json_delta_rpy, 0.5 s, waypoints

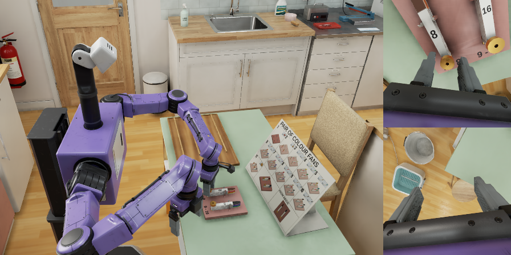R 383 -317 1052, 0 0 -100, 68 74 0, 94. L 484 25 856, 0 0 -100, -43 -90 0, 42. Base. Camera 372 -1056 1910, 3 83 -56, 100 -3 1

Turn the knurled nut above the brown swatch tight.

{"right": {"position": {"x": -0.2, "y": 0.1, "z": 0.2}}, "left": {"position": {"x": -1.6, "y": 7.8, "z": 45.5}, "rotation": {"roll": 0.0, "pitch": 0.0, "yaw": 0.1}}, "base": {"forward": 0.1, "left": -0.1, "turn_left": 0.0}}
